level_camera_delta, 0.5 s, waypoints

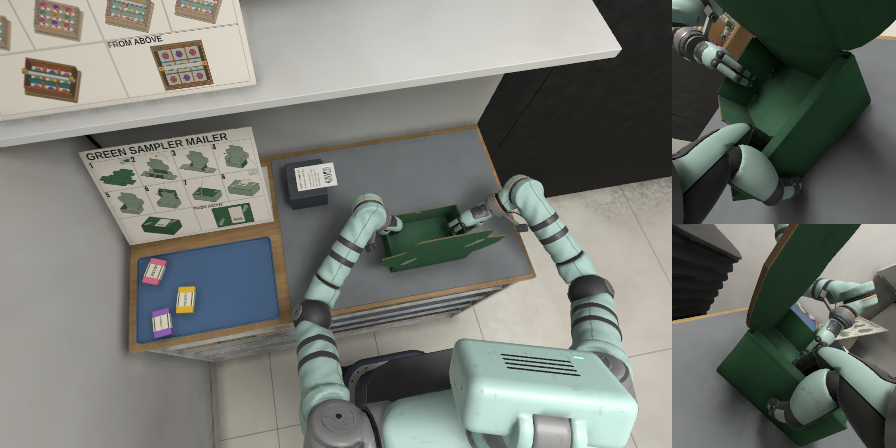R 349 1017 394, -15 98 -8, -97 -17 -18, 13, tips 13 29 102, 18 53 105, 3 54 104. L 140 1036 395, -20 98 6, -96 -18 -22, 13, tips 13 -25 104, 17 -50 104, 3 -52 105. Base. Camera 1060, 0 93 38, 100 0 0

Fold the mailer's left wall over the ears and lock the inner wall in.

R508499503501500496487t500509498i499484494m500491497 L498508501500500501496t500496499i500498501m500500500 B500500500
